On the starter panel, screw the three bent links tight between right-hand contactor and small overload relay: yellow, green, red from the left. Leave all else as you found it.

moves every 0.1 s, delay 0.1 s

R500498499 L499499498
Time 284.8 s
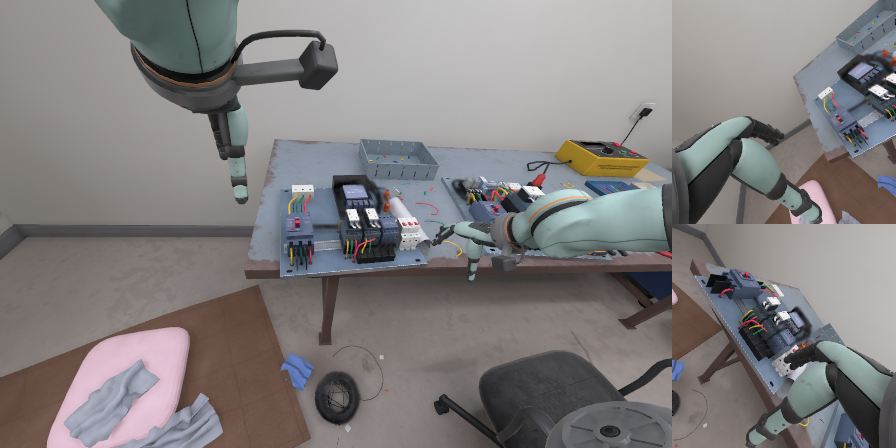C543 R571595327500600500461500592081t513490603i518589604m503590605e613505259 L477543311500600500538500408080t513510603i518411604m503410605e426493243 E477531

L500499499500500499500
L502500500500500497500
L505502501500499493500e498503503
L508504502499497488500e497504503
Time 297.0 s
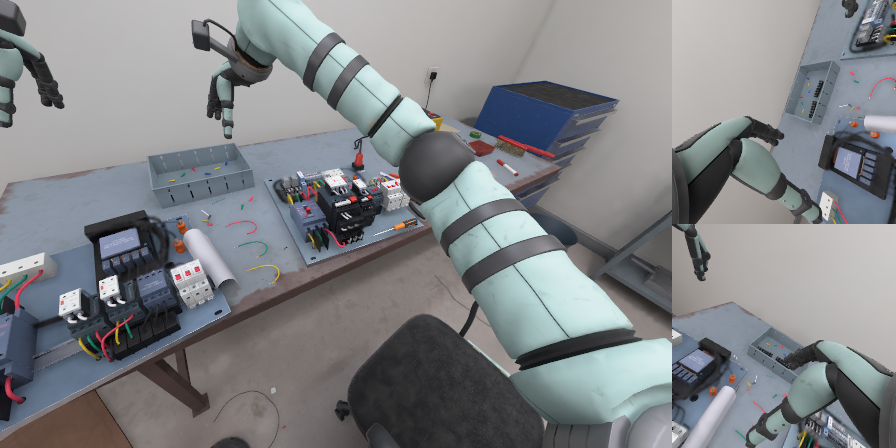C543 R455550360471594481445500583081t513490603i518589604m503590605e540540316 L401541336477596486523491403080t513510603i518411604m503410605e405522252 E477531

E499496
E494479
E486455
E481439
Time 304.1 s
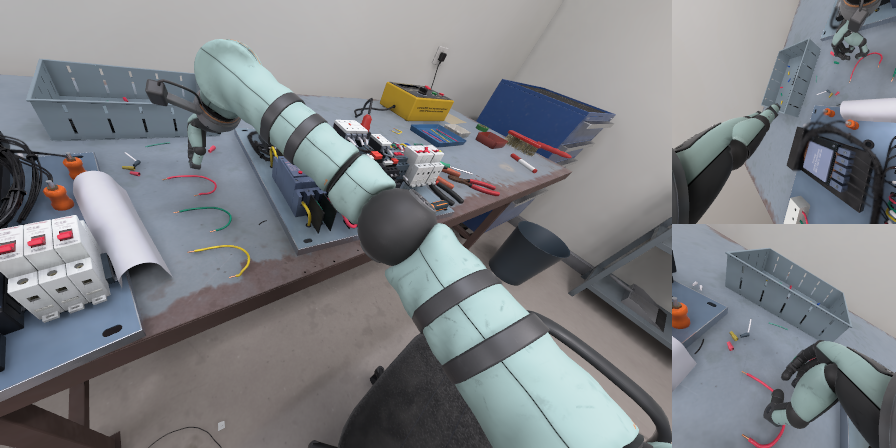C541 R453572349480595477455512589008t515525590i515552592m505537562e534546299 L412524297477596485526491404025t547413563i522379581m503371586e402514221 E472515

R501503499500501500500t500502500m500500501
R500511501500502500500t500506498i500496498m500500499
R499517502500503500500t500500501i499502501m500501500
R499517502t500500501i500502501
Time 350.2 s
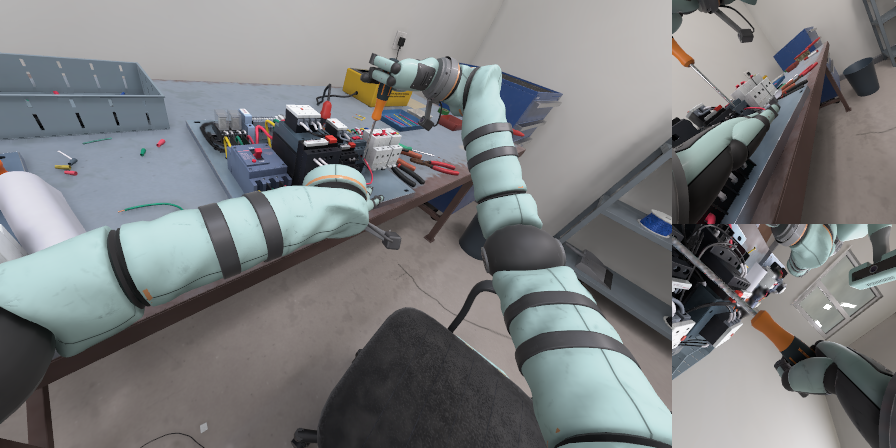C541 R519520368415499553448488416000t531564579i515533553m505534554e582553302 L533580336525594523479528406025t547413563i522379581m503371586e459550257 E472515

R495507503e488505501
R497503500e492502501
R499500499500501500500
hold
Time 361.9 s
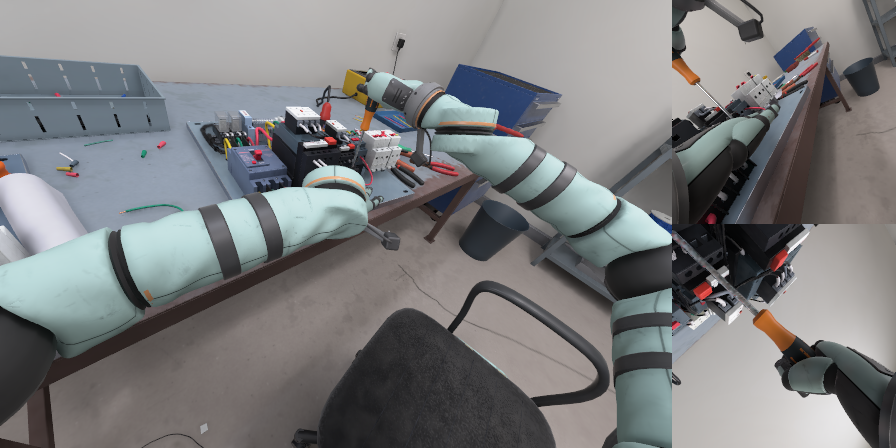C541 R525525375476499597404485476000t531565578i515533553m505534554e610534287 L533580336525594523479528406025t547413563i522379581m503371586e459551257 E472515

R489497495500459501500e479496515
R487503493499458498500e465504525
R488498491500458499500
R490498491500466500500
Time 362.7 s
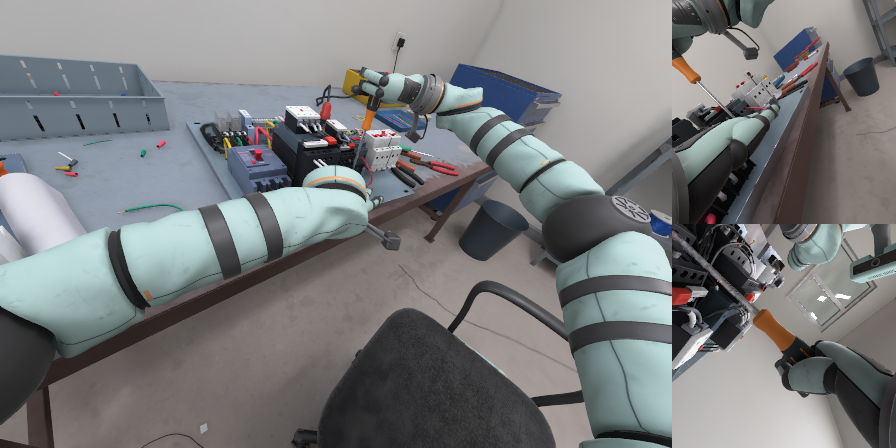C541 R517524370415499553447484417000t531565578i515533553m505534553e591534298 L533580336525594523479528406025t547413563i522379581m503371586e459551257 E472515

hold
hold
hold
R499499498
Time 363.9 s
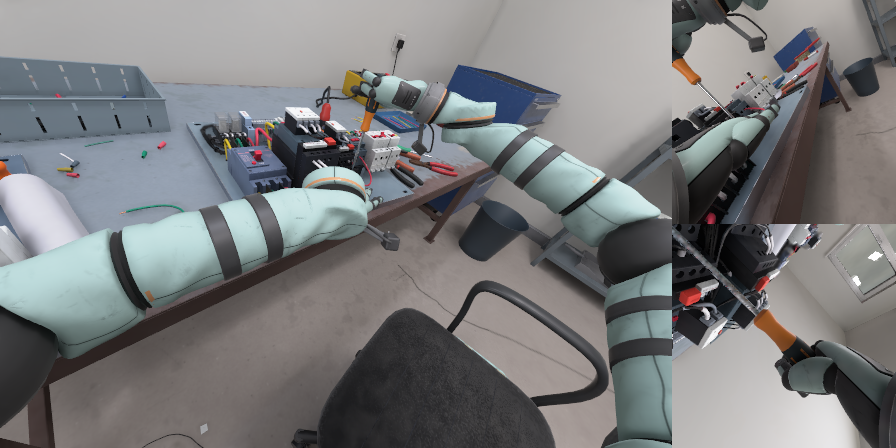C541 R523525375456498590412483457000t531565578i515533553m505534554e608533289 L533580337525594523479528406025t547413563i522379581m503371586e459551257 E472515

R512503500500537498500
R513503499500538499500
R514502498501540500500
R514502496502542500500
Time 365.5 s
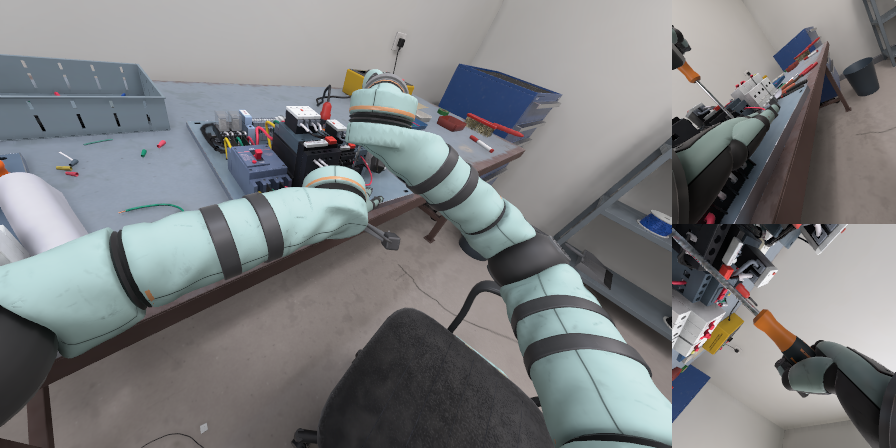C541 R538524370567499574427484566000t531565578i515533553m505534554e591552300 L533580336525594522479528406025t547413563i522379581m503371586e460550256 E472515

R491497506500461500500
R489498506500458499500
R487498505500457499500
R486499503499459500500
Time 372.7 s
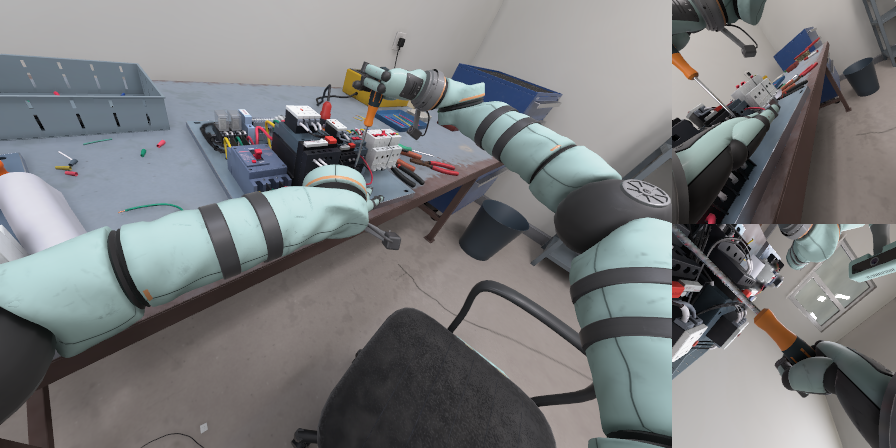C541 R518523370415499553447484417000t531565578i515533553m505534554e590528298 L533580336525594523479528406025t547413563i522379581m503371586e459551257 E472515

R500498496502500501500
R500498495503500502500
R500498496502500502500
hold
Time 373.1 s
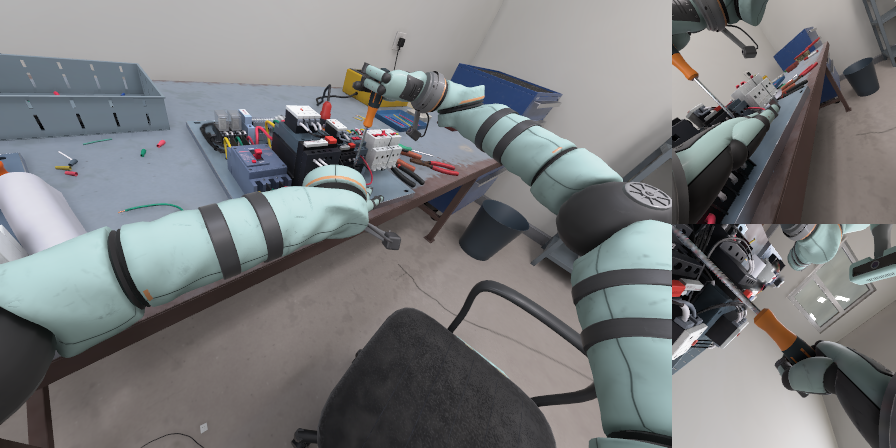C541 R518522370416495553448485416000t531565578i515533553m505534554e591529297 L533580336525594523479528406025t547413563i522379581m503371586e459551257 E472515

hold
R499499498
R499500498
R499501498
R499502498
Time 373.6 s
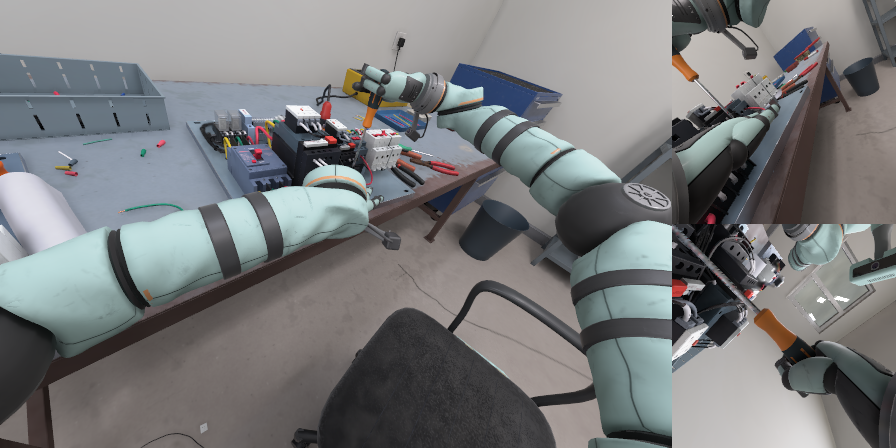C541 R518523370416495553448485416000t531565578i515533553m505534554e591529297 L533580336525594523479528406025t547413563i522379581m503371586e459551257 E472515

R500503498
R500503497
R499502497
hold
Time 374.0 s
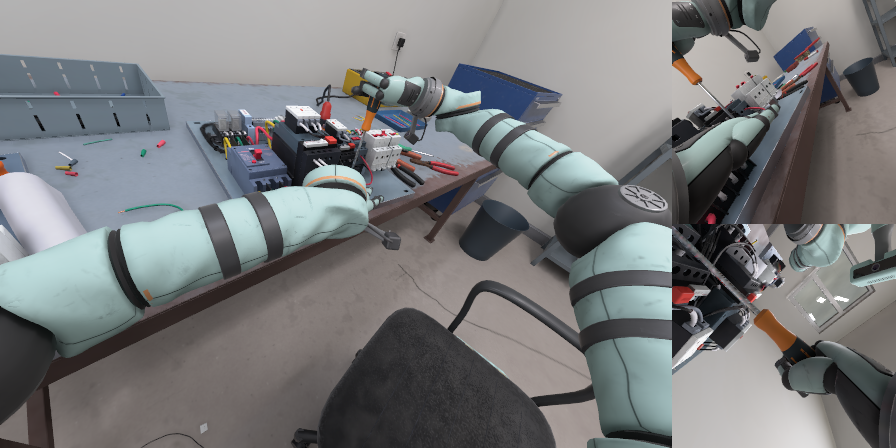C541 R518525370415495553448485416000t531565578i515533553m505534554e591530298 L533580336525594523479528406025t547413563i522379581m503371586e459551257 E472515

hold
hold
hold
R500501499
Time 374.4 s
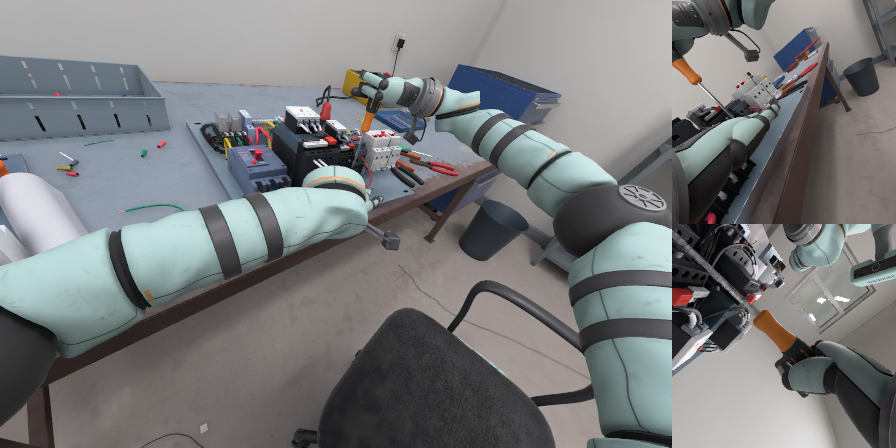C541 R518525370415496553448485416000t531565578i515533553m505534554e591530298 L533580336525594523479528406025t547413563i522379581m503371586e459551257 E472515

R502501501501508501500
R505501504501524501500
R510501506501537501500
R513501505501541501500
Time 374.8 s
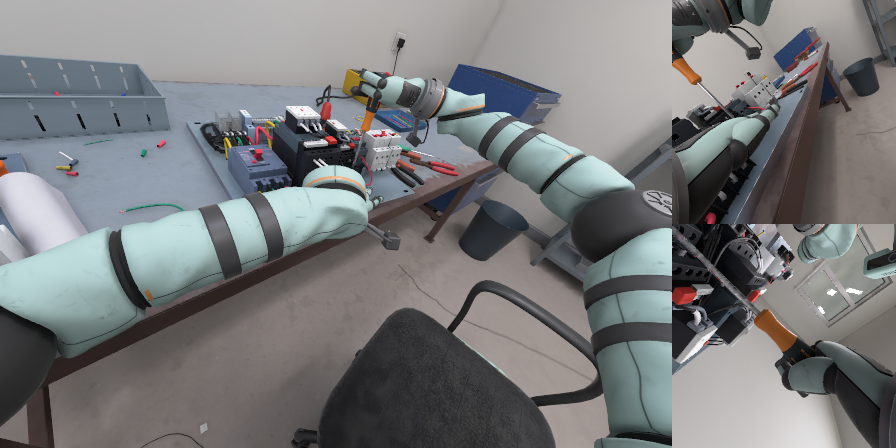C541 R520524372430495571430485430000t531565578i515533553m505534554e603529291 L533580336525594523479528406025t547413563i522379581m503371586e459551257 E472515

R511502502501535501500
R507502500500522500500
R504502500500512499500
R502501501501509500500e501512503
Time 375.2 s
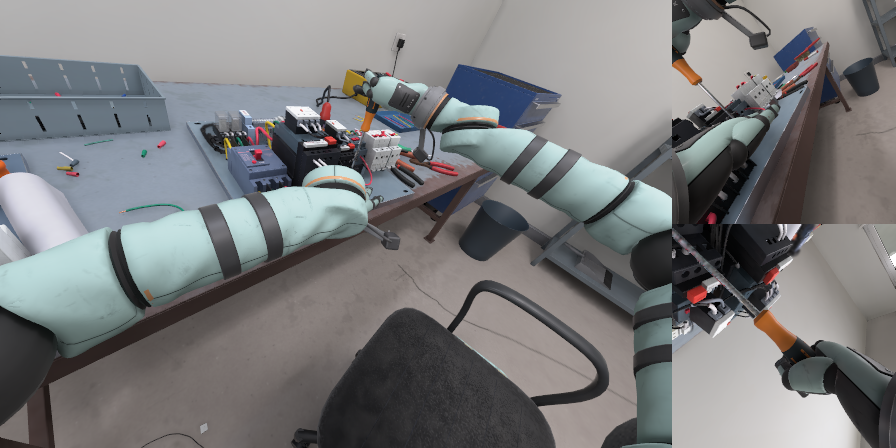C541 R525525374466495594407485466000t531565578i515533553m505534554e610531287 L533580337525594523479528406025t547413563i522379581m503371586e459551257 E472515

R499502500501507500500
R493502497501506499500
R500502499501507499500e496552511
R510503502501508501500
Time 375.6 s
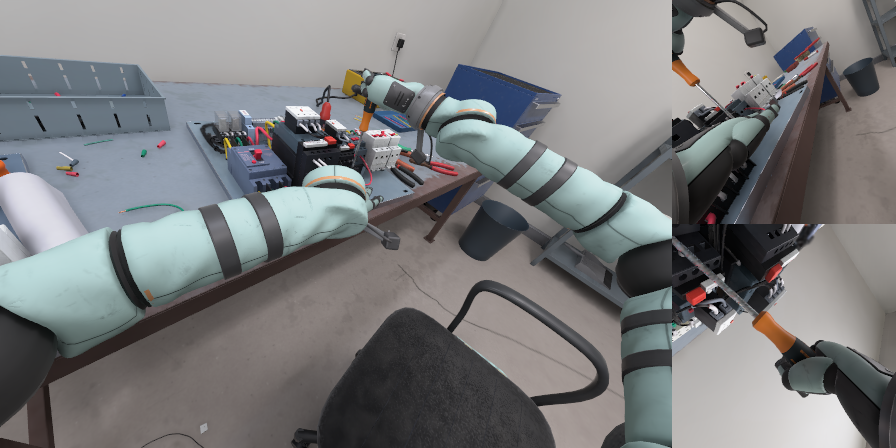C541 R523525373475496597404486475000t531565578i515533553m505534554e610543289 L533580336525594523479528406025t547413563i522379581m503371586e459551257 E472515

R510502503501509502500
R506502502501509501500
R503502501501509501500
R503503500502515500500e477544510
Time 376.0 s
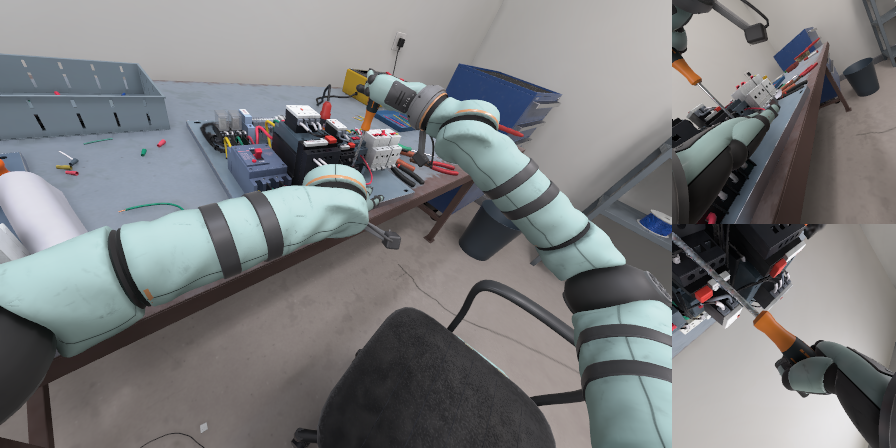C541 R528524374487496599402485487000t531565578i515533553m505534554e608554291 L533580336525594523479528406025t547413563i522379581m503371586e459551257 E472515

R508503499502529499500
R513503497501539500500
R514503495502543501500
R512503492502543500500
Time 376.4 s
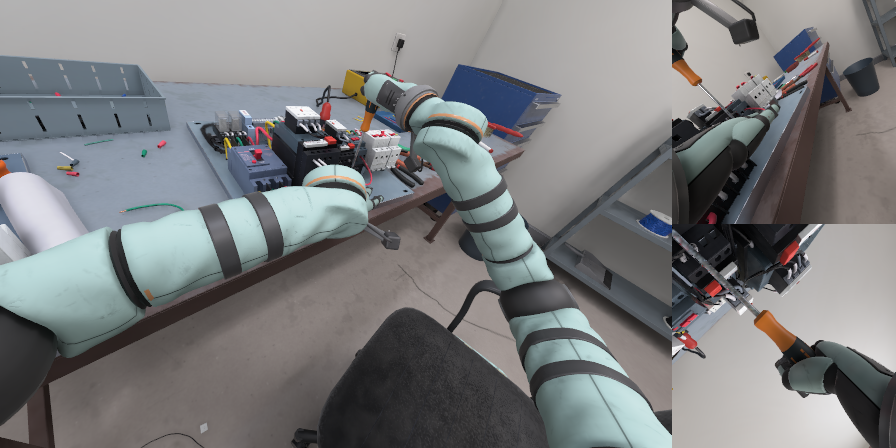C541 R533525374530496595405485529000t531565577i515533553m505534554e589573297 L533580336525594523479528406025t547413563i522379581m503371586e460551257 E472515

R510503489502542499500
R506503490502533499500
R501502494502517498500
R500502497
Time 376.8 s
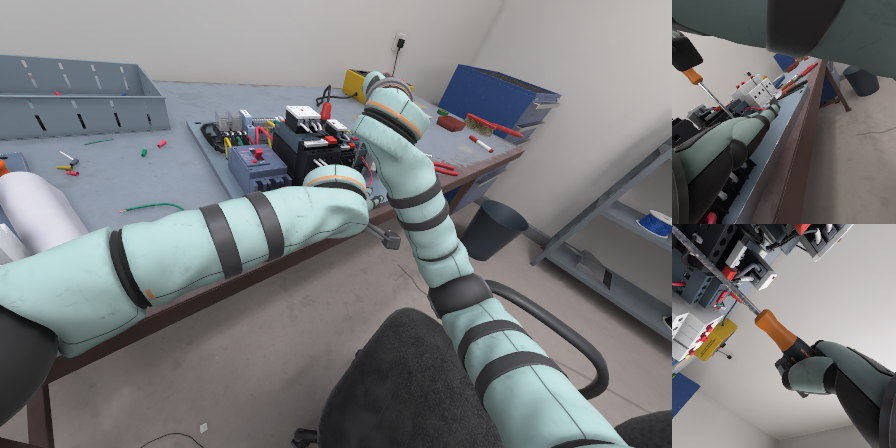C541 R539525369573497568432484572000t531565577i515533553m505534554e570577300 L533580336525594523479528406025t547413563i522379581m503371586e460551257 E472515

hold
hold
R499498500
R498495500500498498500
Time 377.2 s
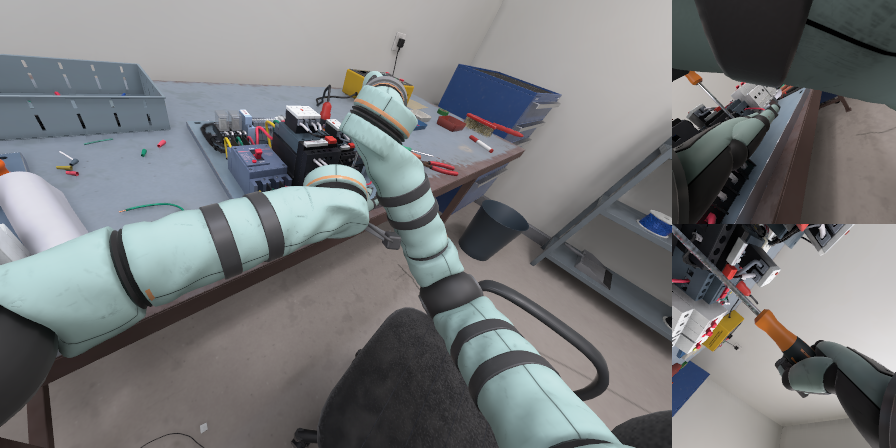C541 R539525369574497567434484573000t531565577i515533553m505534554e569577300 L533580336525594523479528406025t547413563i522379581m503371586e460551257 E472515

R496494504501483498500
R493495506501467498500
R491497506500460499500
R489497505500459500500
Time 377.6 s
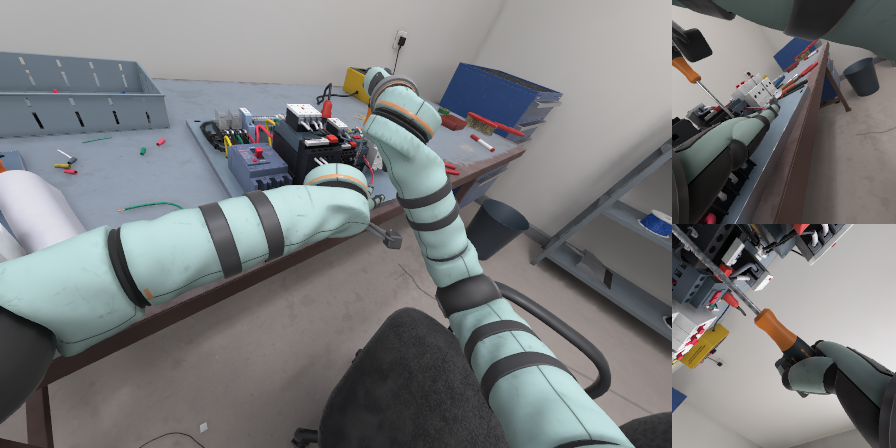C541 R536523372550495587414485549000t531565577i515533553m505534554e586573297 L533579336525594523479528406025t547413563i522379581m503371586e460550257 E472515

R486498503500458499500
R485498501500459499500
R492497500500471501500
R497497499500483501500
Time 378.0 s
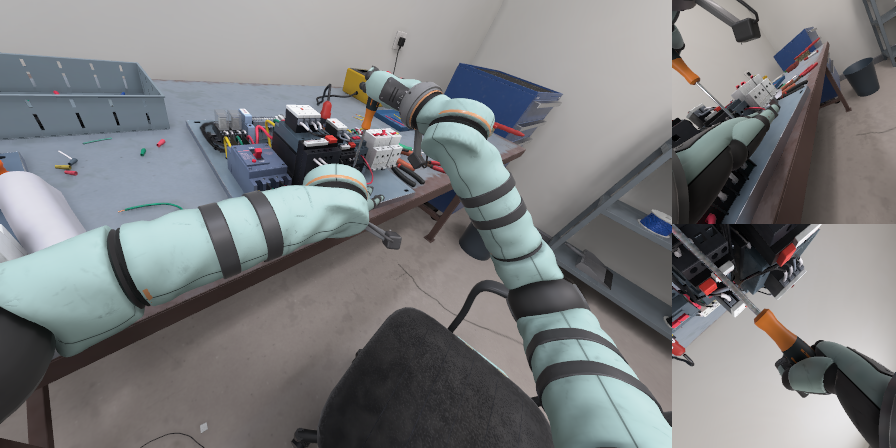C541 R528523374494495600401486494000t531565577i515533553m505534554e605559291 L533580336525594523479528406025t547413563i522379581m503371586e459550257 E472515

R496498498500488500500
R495499497499488499500e508468495
R497499498499490500500e504476497
R498497499500492501500
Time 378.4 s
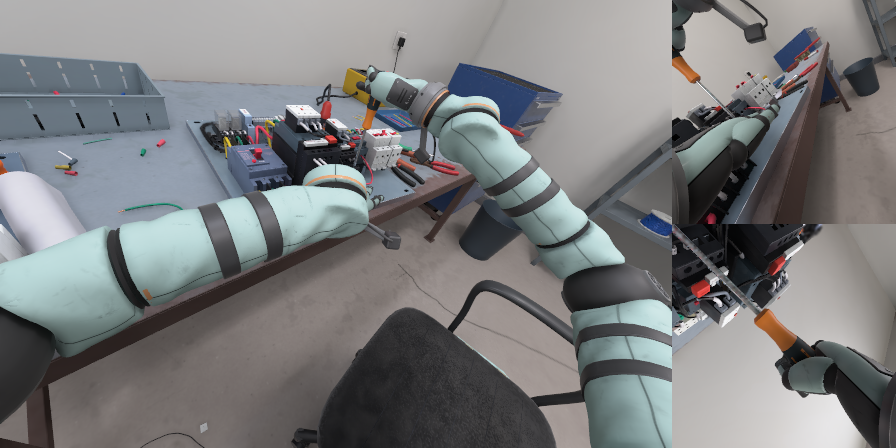C541 R526524374476495597404486475000t531565577i515533553m505534554e610546289 L533580336525594523479528406025t547413563i522379581m503371586e459551257 E472515

R496498498500490500500e487527510
R495499498500488500500
R492499496499478500500
R489498494499466499500
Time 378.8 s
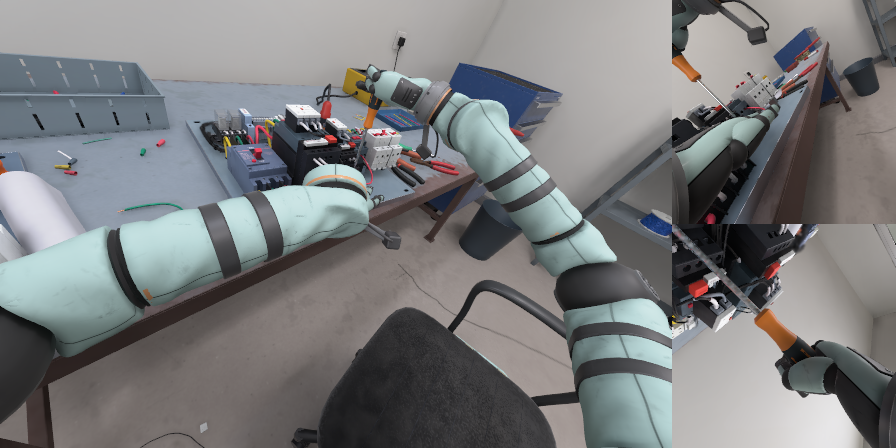C541 R524523374460496592410485460000t531565577i515533553m505534554e603558293 L533580336525594523479528406025t547413563i522379581m503371586e459550257 E472515

R488498492500460500500e437514527
R488498490501461501500e431493526
R490500491500474500500e451485516
R494499494500490499500
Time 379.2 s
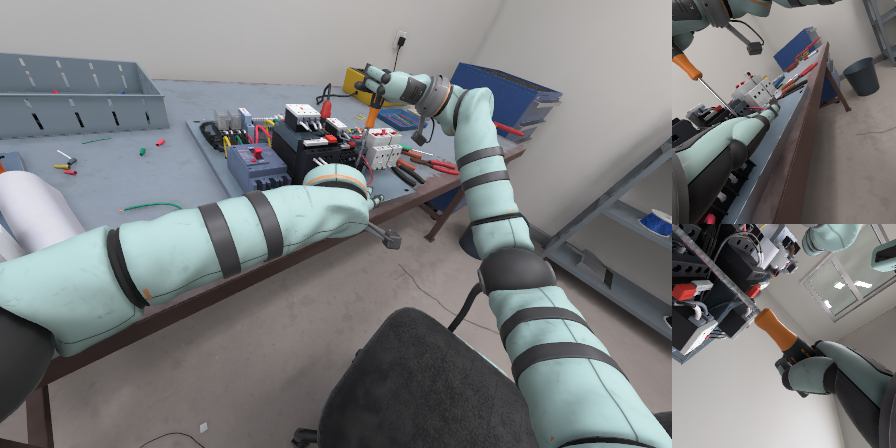C541 R519523370418494557445485418000t531565577i515533553m505534554e580558302 L533580336525594523479528406025t547413563i522379581m503371586e459550256 E472515

hold
hold
hold
R499498498
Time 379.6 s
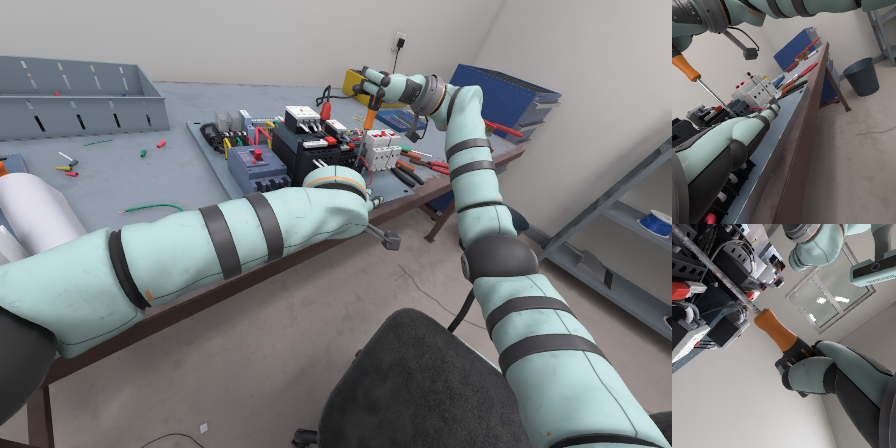C541 R518523370416495553448485416000t531565577i515533553m505534554e579558303 L533580336525594523479528406025t547413563i522379581m503371586e459551257 E472515

R499496498
R500495498e492500502
R500495498e491500502
hold
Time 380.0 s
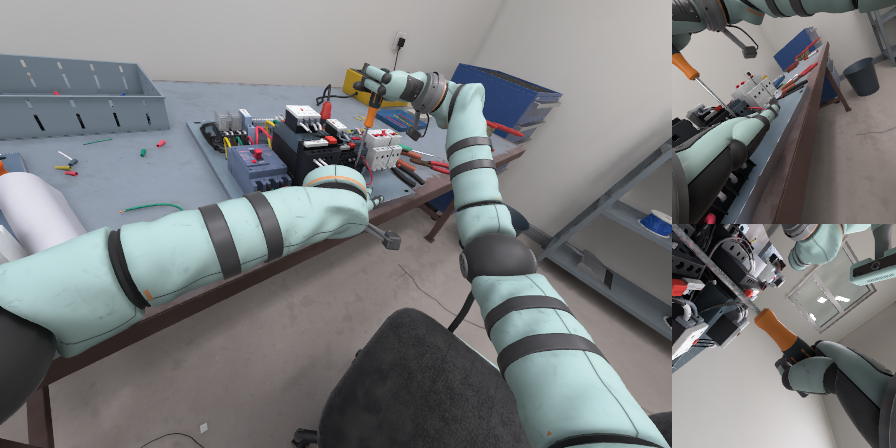C541 R518522370416495554448485416000t531565577i515533553m505534554e578558303 L533580336525594523479528406025t547413563i522379581m503371586e459550257 E472515

hold
hold
hold
R499499497500500501500
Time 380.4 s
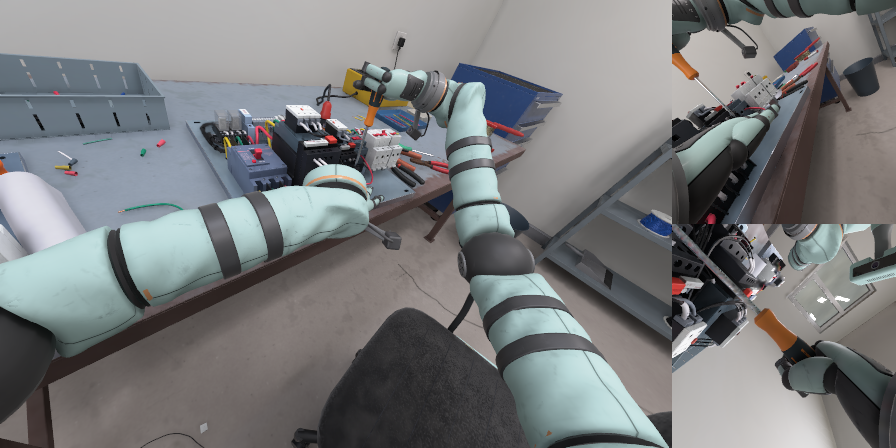C541 R518522370416495554448485416000t531565577i515533553m505534554e578558303 L533580336525594523479528406025t547413563i522379581m503371586e459550257 E472515

R499499497500500502500
Re493503501
hold
hold
